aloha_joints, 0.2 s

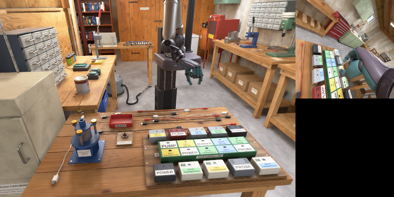R joints 38 23 9 126 86 45 -150, 462 -49 333, 29 9 -95, 68 68 28, 16, tips 15 25 124, 15 68 125, 6 43 74, -10 40 66, -21 39 60. Torso joints 905. Base. Camera 1221 -490 670, -87 21 -45, 25 97 -1
[0.657, 0.407, 0.154, 2.204, 1.497, 0.781, -2.624, 0.17, 0.015, 0.025, 0.124, 0.015, 0.068, 0.125, 0.006, 0.043, 0.074, -0.010, 0.040, 0.066, -0.021, 0.039, 0.060, 0.905, 0.000, 0.000, 0.000]

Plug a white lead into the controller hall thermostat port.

[0.663, 0.525, 0.191, 2.235, 1.494, 0.885, -2.932, 0.00, 0.016, 0.031, 0.123, 0.016, 0.061, 0.124, 0.006, 0.043, 0.073, -0.010, 0.041, 0.066, -0.021, 0.039, 0.059, 0.905, 0.000, 0.000, 0.000]
